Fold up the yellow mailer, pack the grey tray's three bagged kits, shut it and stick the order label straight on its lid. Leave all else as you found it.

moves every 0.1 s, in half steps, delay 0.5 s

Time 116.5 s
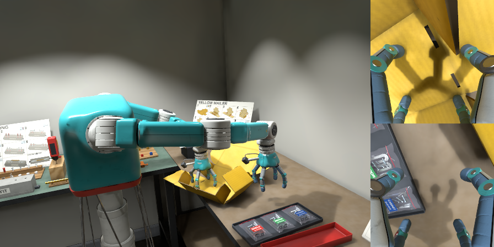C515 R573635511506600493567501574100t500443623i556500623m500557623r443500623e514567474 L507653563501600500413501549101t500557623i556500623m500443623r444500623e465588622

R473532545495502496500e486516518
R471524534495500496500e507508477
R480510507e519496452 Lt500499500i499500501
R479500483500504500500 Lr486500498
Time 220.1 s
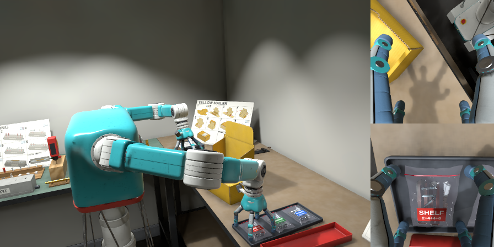C515 R545654469500600500591500460111t500438623i562500623m500562623r438500623e502572418 L493621575515594469410499456126t500573623i573500623m500427623r427500623e452583654

hold
R498506499
hold
R498506499501500498500
hold
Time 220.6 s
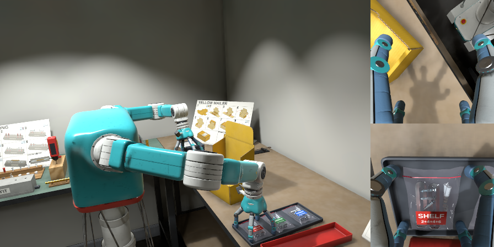C515 R545654469501600500591499460111t500438623i562500623m500562623r438500623e502572418 L493621575515594469410500456126t500573623i573500623m500427623r427500623e452583654

hold
Rt500505500i496500500m500496500r506500501
Rt500506500i495500500m500495500
Ri495500500m500495500
Ri494500500m500495500r507500500
Ri494500500m500494500
Ri494500500m500494500
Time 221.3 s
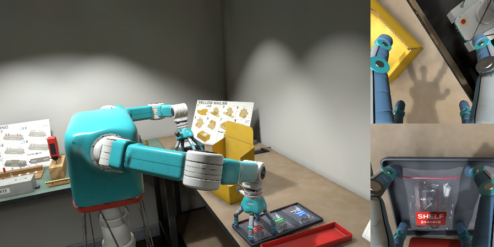C515 R545654469501600500591499460107t500439623i560500623m500560623r438500623e502572418 L493621575515594469410500456126t500573623i573500623m500427623r427500623e452583654

Rt500499500i494500500m500494500r508500501
Ri494500500m500494500
Ri493500500m500498500r503500501
Rt500504501i495500501m500495501r506500502
Rt500508501i490500501m500490501r512500502
Rt500512501i485500500m500484500r519500501
Rt500512501i484500500m500484500r520500501
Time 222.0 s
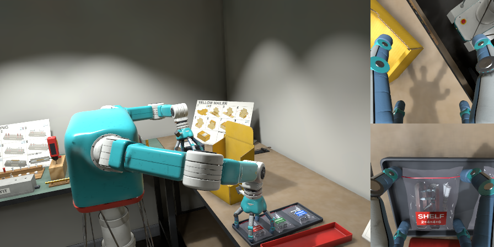C515 R545654469502600500591499459101t500440623i553500622m500554622r441500622e502572418 L493621575515594469410500456126t500573623i573500623m500427623r427500623e452583654

Rr519500501
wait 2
Rt500520500i473500497m500473497r531500498
R496502499t500532497i458500490m500458489r547500491
R496488499t500536495i453500486m500453485r552500487
R499472497i454500485e496480494
R499460497t500528495i460500487m499459487r544500488
R498446499t500529495i459500486m499458486r545500487
R497442501t500530494i458500485m499457485r547500486
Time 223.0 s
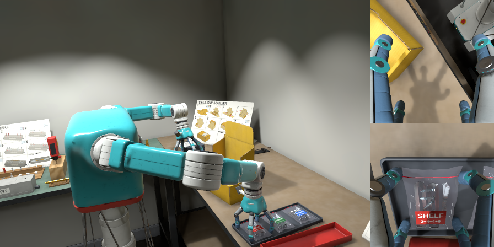C515 R545653469502600500591498460093t500444624i550500623m500550623r445500623e502572418 L493621575515594469410500456126t500573623i573500623m500427623r427500623e452583654

R498444499
R498464499
hold
hold
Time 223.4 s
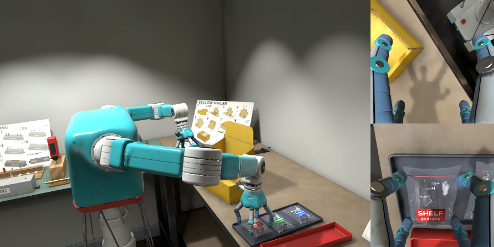C515 R545646469502600501591499460085t500448623i546500623m500547623r448500623e501567417 L493621575515594469410499456126t500573623i573500623m500427623r427500623e451583654

hold
B504500505
B514500517
R502498501 B523501531
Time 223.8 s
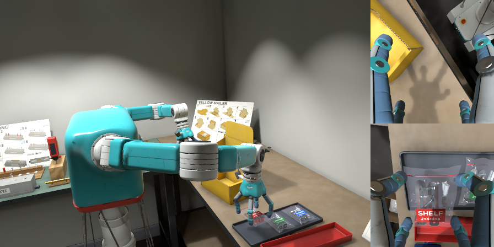C515 R545639469502600501591499460085t500449623i546500623m500547623r448500623e500564416 L493621575515594469410499456126t500573623i573500623m500427623r427500623e451583654

R505500504 B525501535
B518501525
hold
hold
hold
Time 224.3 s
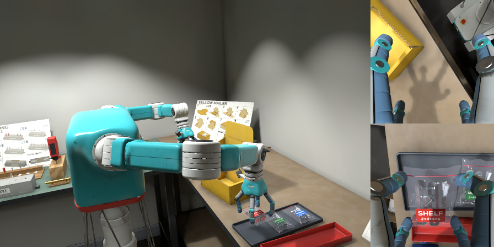C515 R550638473502600501592499462085t500449623i546500623m500547623r448500623e510564421 L495621578516594470411500454126t500573623i573500623m500427623r427500623e452583657

Rt500529495i457501485m499457485r547501486
Ri457501485m499457485r547501486
Ri457501485m499457485r547501486
Ri457501485m499457485r547501486
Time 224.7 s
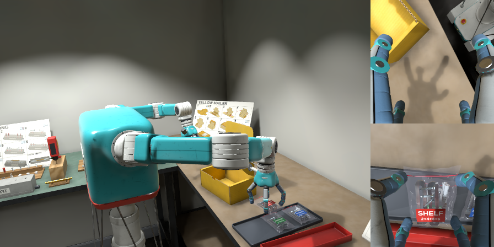C515 R559639484501600501595499468085t500449623i546500623m500547623r448500623e519564427 L498621584517594471415499448126t500573623i573500623m500427623r427500623e450583660

R498496499i457501485m499457485r547501486
Ri457502485m499457485r546502486
Ri457502485m499457485r546502486
R491486507500492500500i457502485m499457485r547502486 B500500500
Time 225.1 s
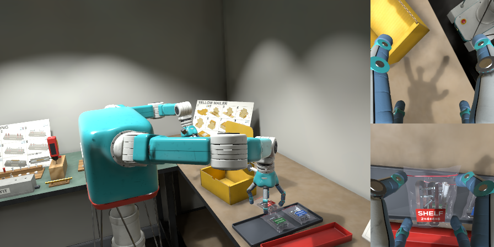C515 R560639484501600501595499468085t500449623i546500623m500547623r448500623e519564426 L499621584517594471414499448126t500573623i573500623m500427623r427500623e450583660

R480470522500478500500i457502485m498457485r547502486
R469460533500468500500i457502485m498457485r547502486
R462462536498464499500i457502485m498457485r547502486
R458466535498464499500i457502485m498457485r546502486
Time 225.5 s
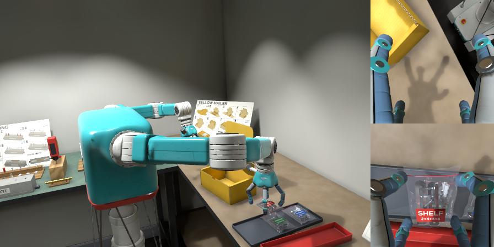C515 R559639483502600501595499467085t500449623i546500623m500547623r448500623e519564426 L499621584517594471414499448126t500573623i573500623m500427623r427500623e450583660

R453472535500464500500i457502484m498457485r547502486
R452476534500464500500i457502484m498457485r547502486
R450478534499464502500i457502485m498457485r547502486
R449480536499464502500i457502485m498457485r546502486
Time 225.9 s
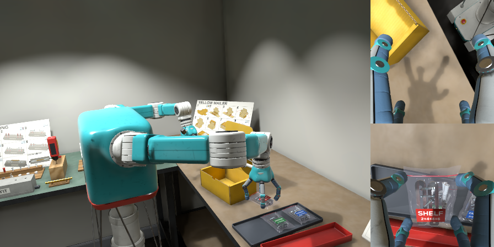C515 R555633489501600501599499484085t500449623i546500623m500547623r448500623e519562428 L499621584517594471414499448126t500573623i573500623m500427623r427500623e450583660

R449482536500464500500i457502484m498457485r546502486
R450486538500464500500i457502484m498457485r547503486
R453488541500464500500i457503485m498457485r547503486e515492532
R460488546499464502500i457503485m498457485r546503486
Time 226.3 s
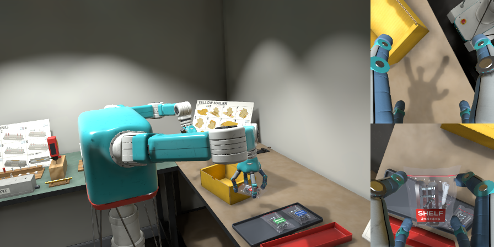C515 R545628496502600501599498512085t500449623i546500623m500547623r448500623e520560430 L499621584517594471414499448126t500573623i573500623m500427623r427500623e450583660

R464490552499464502500i457503484m498457485r546503486
R471494555500464500500i457503484m498457485r547503486
R479498558500464500500i457503485m498457485r547503486
R484498561500466500500i457503485m498457485r546503486
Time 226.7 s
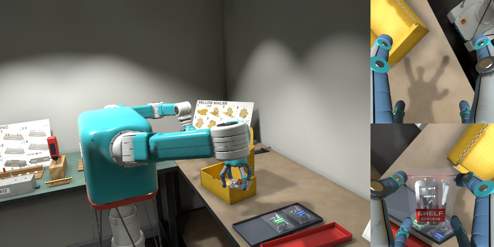C515 R534625504501600501592499538085t500449623i546500623m500547623r448500623e523559435 L499621584517594471414499448126t500573623i573500623m500427623r427500623e450583660

R486500561500466500500i457503484m498457485r546503486
R491502561500464500500i457503485m498456486r547503486
R494504562500464500500i457503485m498456486r547503486
R496504563500464500500i457503484m498456485r546503486
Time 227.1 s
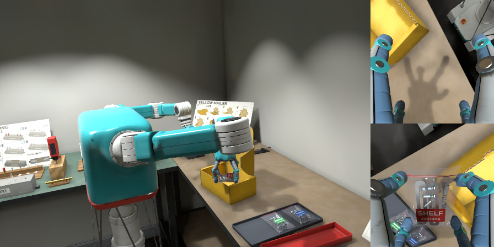C515 R527624518501600500577499564085t500449623i546500623m500547623r448500623e527560446 L499621584517594471414499448126t500573623i573500623m500427623r427500623e450583660

R496504563500464500500i457503484m498457485r546503486
R497506561500464500500i457503484m498457485r546503486e502506564
R499506560500464500500i457503484m498457485r546503486e499504560
R498506547502474501500i457503485m498457486r546503486
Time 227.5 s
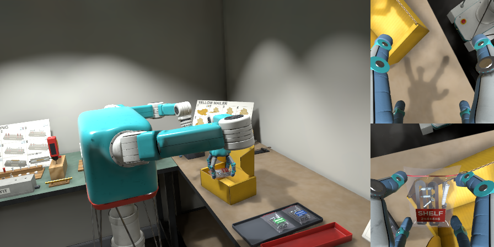C515 R525625531500600500557500582085t500449623i546500623m500547623r448500623e531562460 L499621584517594471414499448126t500573623i573500623m500427623r427500623e450583660

R497502523502488501500i457503485m498457486r546503486
Ri457503485m498457486r546504486
R498496499501500498500i457503485m498457486r546504486
Ri457504485m498457486r546504486
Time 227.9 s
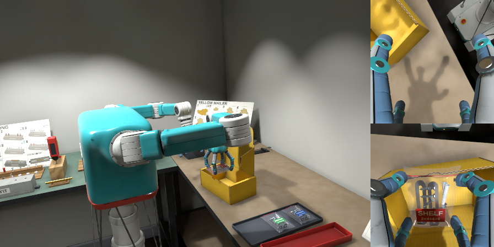C515 R525626543500600500536500593085t500449623i546500623m500547623r448500623e531564474 L499621584517594471414500448126t500573623i573500623m500427623r427500623e450583660

Ri457504485m498457486r546504486
R510506508t500529496i457504485m498457486r546504486
R526522526i458504485m498457486r546504486
R530544533i458504485m498457486r546504486
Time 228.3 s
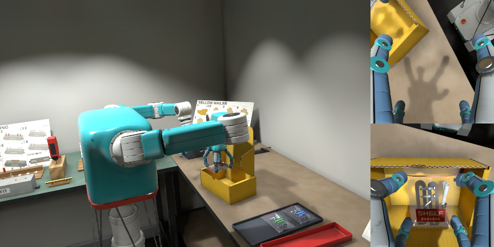C515 R525627548500600500527500596085t500449623i546500623m500547623r448500623e531564477 L499621584517594471414499448126t500573623i573500623m500427623r427500623e450583660

R517564528i458504485m498457486r546504487
R501574520i458504485m498457486r546504486
R493572512i458504485m498457486r546504486
R494562509i458504485m498457486r546504486
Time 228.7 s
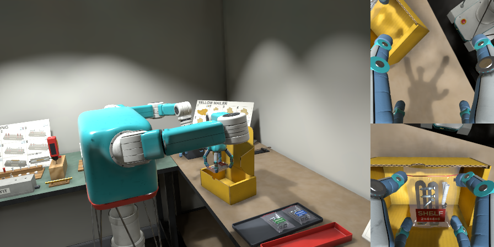C515 R526628549500600500527500596085t500449623i546500623m500547623r448500623e531566479 L499621584517594471414500448126t500573623i573500623m500427623r427500623e450583660

R497550503i458504485m498457486r546504486
R497532501i458504485m498457486r546504486
Ri458504485m497457486r546504486
Ri458504485m497457486r546504486
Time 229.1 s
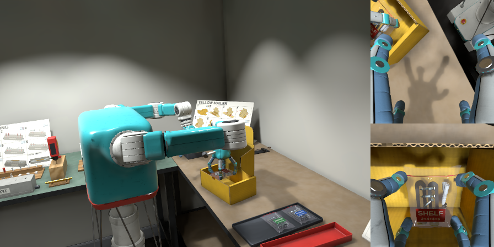C515 R530643555500600500527500596085t500449623i546500623m500547623r448500623e530576485 L499621584517594471414499448126t500573623i573500623m500427623r427500623e450583660

Ri458504485m497457486r546504486
Ri458504485m497457486r546504486
Ri458504485m497457486r546504486
Ri458504485m497457486r546504486
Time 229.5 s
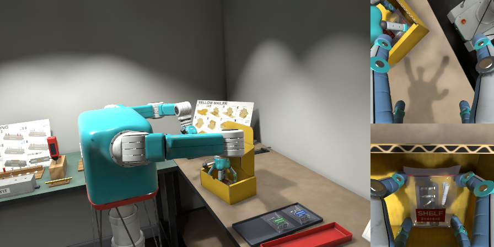C515 R529653556500600500527500596085t500449623i546500623m500547623r448500623e529581486 L499621584517594471414499448126t500573623i573500623m500427623r427500623e450583660

R497496501i458504485m497457486r546504486
Ri458504485m497457486r546504486e500492504
Rt500528496i458504485m497457486r546504486
Ri458504485m497457486r546504486
Ri458504485m497457486r546504486
Rt500521499i467502492m498466492r536503493
Rt500507500i488501499m499488499r513501500
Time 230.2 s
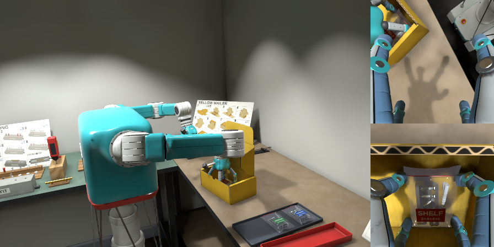C515 R529653556500600500527500596085t500449623i546500623m500547623r448500623e529580487 L499621584517594471414499448126t500573623i573500623m500427623r427500623e450583660

Rt500499500i501500500m500501500r499500500
Rt500498500i502500500m500502500r498500500
Rt500497500i503500500m500503500r497500500
Rt500496500i504500500m500504500r496500500
Rt500489500i516500500m500514500r487500500
Rt500492500i513500500r490500500
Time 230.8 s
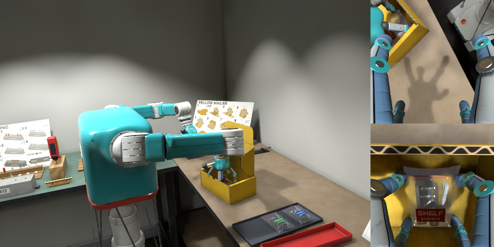C515 R529652556500600500527500596086t500448623i547500623m500547623r447500623e529579487 L499621584517594471414499448126t500573623i573500623m500427623r427500623e450583660

Rt500496500m500509500r496500500
Rr502500500
Rt500501500
hold
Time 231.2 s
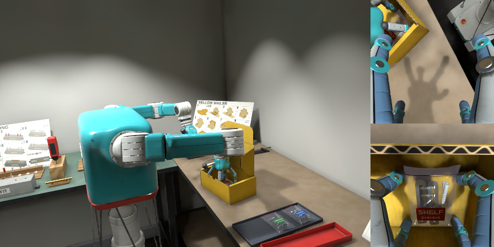C515 R529652556500600500527500596095t500443623i551500623m500551623r443500624e529579487 L499621584517594471414499448126t500573623i573500623m500427623r427500623e450583660

hold
hold
R499492497
R500466496
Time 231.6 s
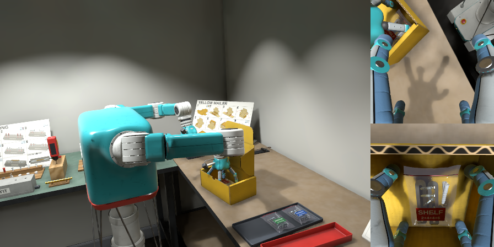C515 R529652556500600500527500596112t500437623i562500624m500562623r437500624e529579487 L499621584517594471414499448126t500573623i573500623m500427623r427500623e450583660

R502438494
R506414490
R505402483
R495400474
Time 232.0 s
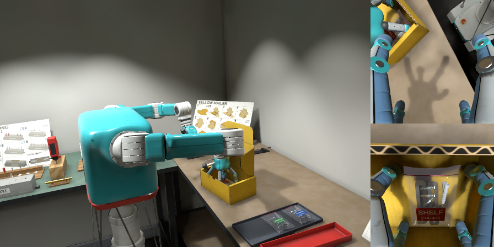C515 R529652556500600500527500596112t500438623i562500623m500563623r438500624e529579487 L499621584517594471414499448126t500573623i573500623m500427623r427500623e450583660

R481410467500502500500
R477442456498514499500e500458461
R479474446497526501500
R483496439499532502500
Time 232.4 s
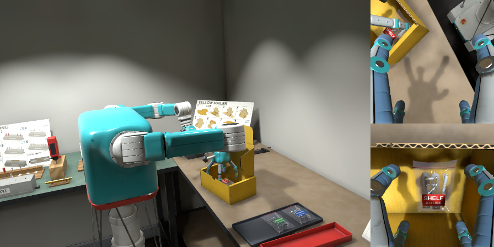C515 R530636554500600501527499596112t500438623i562500623m500563623r438500624e530570483 L499621584517594471414499448126t500573623i573500623m500427623r427500623e450583660

R487506436500534500500
R489510435500536500500
R491510436500538500500
R496508436500536500500
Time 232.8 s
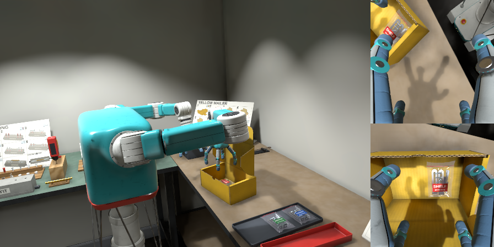C515 R526623545500600500537500593112t500438623i562500623m500563623r438500624e531562473 L499621584517594471414499448126t500573623i573500623m500427623r427500623e450583660

R500508435500536500500
R506508436500536500500
R513508436500536500500
R520506439500536500500
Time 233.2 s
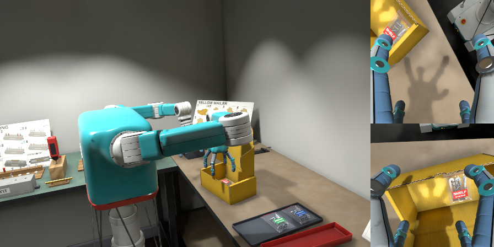C515 R524625533500600500557500582112t500438623i562500623m500563623r438500624e530562460 L499621584517594471414499448126t500573623i573500623m500427623r427500623e450583660

R525504443499538502500e480492449
R535500450500538500500
R544496455500536500500
R546496456500536500500
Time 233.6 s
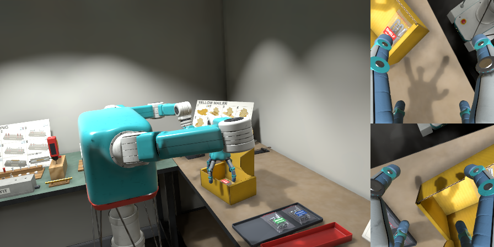C515 R525627519500600500577500563112t500438623i562500623m500563623r438500624e528562446 L499621584517594471414499448126t500573623i573500623m500427623r427500623e450583660

R547496454498536499500
R547496454498536499500
R546498456500536500500
R546500456500536500500
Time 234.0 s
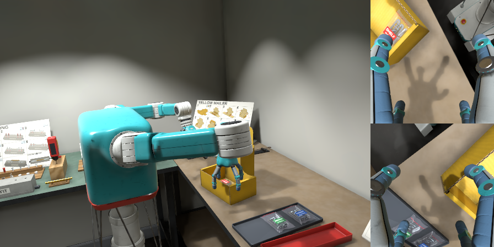C515 R532628507500600500592500539112t500438623i562500623m500563623r438500624e523561436 L499621584517594471414499448126t500573623i573500623m500427623r427500623e450583660

R546502456500536500500
R546502456500536500500
R548502457501536498500
R548502457499536497500
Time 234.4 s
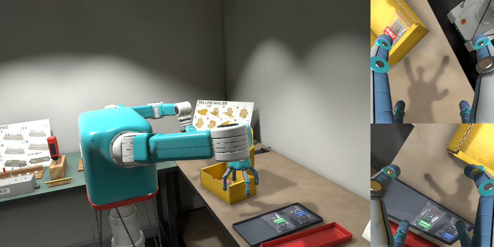C515 R543628497500600500599500513112t500438623i562500623m500563623r438500624e520560430 L499621584517594471414499448126t500573623i573500623m500427623r427500623e450583660

R549502459498536499500e500498500
R549504459500538500500
R545502464500534500500
R528502474500520500500
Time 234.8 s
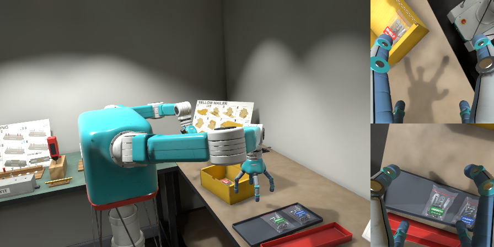C515 R553629488499600500599501485112t500438623i562500623m500563623r438500624e518561426 L499621584517594471414499448126t500573623i573500623m500427623r427500623e450583660

hold
hold
hold
R502538501500494500500
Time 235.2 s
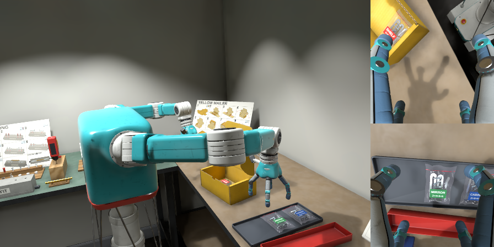C515 R565630478499600500590501456112t500438623i562500623m500563623r438500624e518561426 L499621584517594471414499448126t500573623i573500623m500427623r427500623e450583660

R504576501500488500500
R504584501500490500500
R501568503
R497550501501498498500
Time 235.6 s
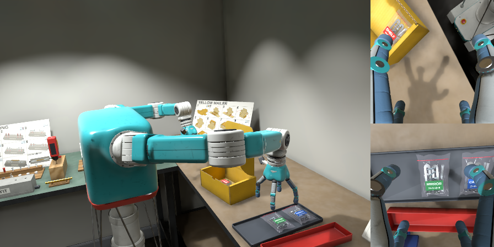C515 R566630477500600500589500454112t500438623i562500623m500563623r438500624e518562426 L499621584517594471414499448126t500573623i573500623m500427623r427500623e450583660

R498538499
R499530497e504510506
R498524499
R499512502
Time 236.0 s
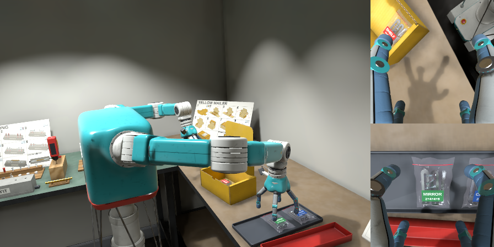C515 R567645477499600500591501459112t500438623i562500623m500563623r438500624e520570428 L499621584517594471414499448126t500573623i573500623m500427623r427500623e450583660

Rm500499500
Rr501500500
hold
hold
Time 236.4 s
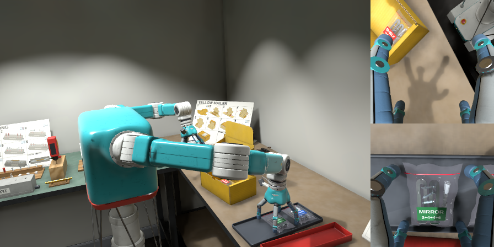C515 R567654477500600500592500460112t500438623i562500623m500563623r437500624e521572429 L499621584517594471414499448126t500573623i573500623m500427623r427500623e450583660

R496504499r502500500
R496502499
Rr502500500
hold
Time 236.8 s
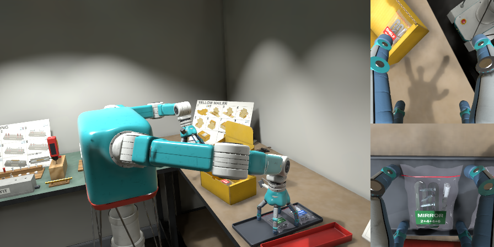C515 R567654477501600500592500460112t500438623i562500623m500563623r437500623e521572429 L498621584517594471414500448126t500573623i573500623m500427623r427500623e450583660

hold
Rt500505500i496500500m500494500r507500500
hold
Ri495500500
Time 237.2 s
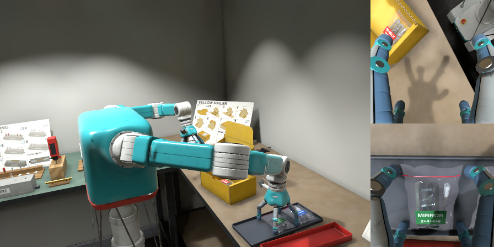C515 R567654477501600501592500460112t500438623i562500623m500563623r437500623e521572429 L499621584517594471414499448126t500573623i573500623m500427623r427500623e450583660

Ri495500500m500494500r507500501
Rt500502500i495500500m500494500r507500501
Rt500502500i494500500m500494501
Rt500503500i494500501m500498501r502500501
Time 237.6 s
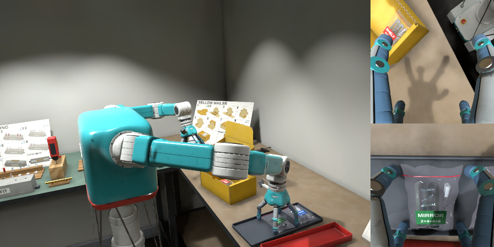C515 R567654477501600501592500460108t500440623i562500623m500561623r440500623e521572429 L499621584517594471414499448126t500573623i573500623m500427623r427500623e450583660

Rt500501500i494500501
Ri495500501m500495501r505500501
Rt500505501i490500501m500489501r511500501
Rt500509500i484500500m500483500r517500500
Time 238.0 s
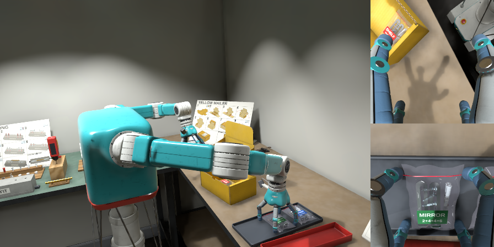C515 R567654477500600500592500460101t500443623i558500623m500557622r443500623e521572429 L498621584517594471414500448126t500573623i573500623m500427623r427500623e450583660

Rt500510500i484500500m500483500r518500500
hold
hold
Rt500512500i480500499m500479499r521500499
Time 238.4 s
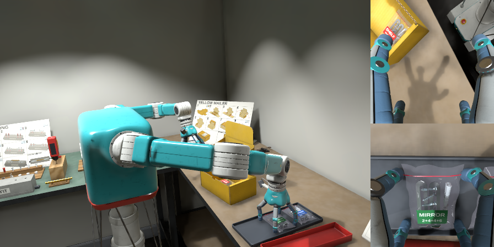C515 R567654477501600500592500460100t500443623i556500623m500556623r444500623e521572429 L498621584517594471414500448126t500573623i573500623m500427623r427500623e450583660

R498500499t500523498i465500495m500464494r537500494
R496486499t500533495i452500488m500451487r549500487
R496468499i452500487m500452486r549500486
R497458497t500526495i461500489m499460489r542500488
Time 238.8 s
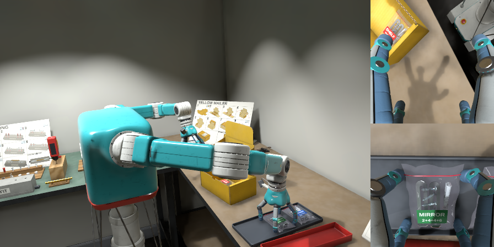C515 R567654477501600500592499460096t500445623i554500623m500554623r445500623e521572429 L498621584517594471414500448126t500573623i573500623m500427623r427500623e450583660

R500446500t500527495i460500488m499459488r543500487
R500440500t500528495i459500488m499458488r544500487
R498444499t500529495i458500487m499457487r545500486
R498464499
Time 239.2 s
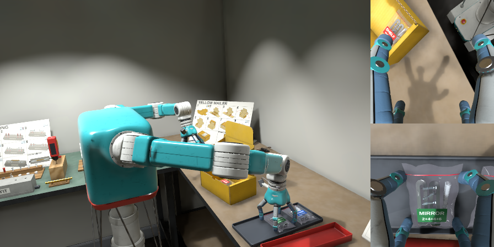C515 R567652477500600500592500460085t500450623i548500623m500549623r450500623e521571429 L499621584517594471414499448126t500573623i573500623m500427623r427500623e450583660

hold
Rm499457487
Rm499457487
R496494500500498500500m499457487
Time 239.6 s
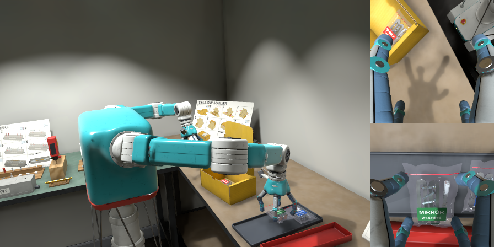C515 R567641477500600500592500460085t500450623i548500623m500549623r450500623e519566427 L499621584517594471414499448126t500573623i573500623m500427623r427500623e450583660

R478484506500484500500m498457487
R458472513501470498500m498457487
R447470524501464498500m498457487
R446474532500462500500m498457487e496482499
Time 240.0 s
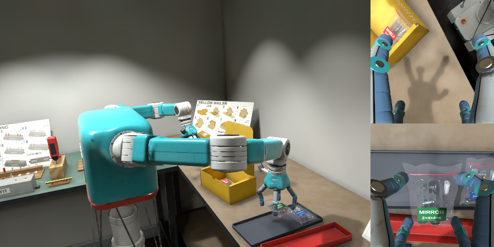C515 R567638477500600500592500460085t500450623i548500623m500549623r450500623e519566427 L499621584517594471414499448126t500573623i573500623m500427623r427500623e450583660

R448478537499462502500m498457487
R448480539500462500500m498457487
R447482541500462500500m498456487
R451480543500464500500i458499487m498456487r545499486
